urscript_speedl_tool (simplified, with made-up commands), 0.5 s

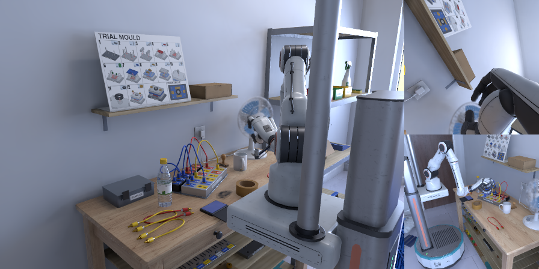R 257 376 1522, -18 36 92, -30 -91 30, 13, tips 24 42 155, 25 91 157, 9 62 105, -14 57 94, -30 56 85. Base. Camera 641, 0 25 97, 100 0 0

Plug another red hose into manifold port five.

speedl(in_tool([-0.085, -0.018, 0.012, 0.23, -0.50, 0.48]), a=5)
rq_move(231)
set_thumb([0.000, 0.000, 0.000])
set_index([0.000, 0.000, 0.000])
set_middle([0.000, 0.000, 0.000])
set_ring([0.000, 0.000, 0.000])
set_little([0.000, 0.000, 0.000])
set_base([0.000, 0.000, 0.000])
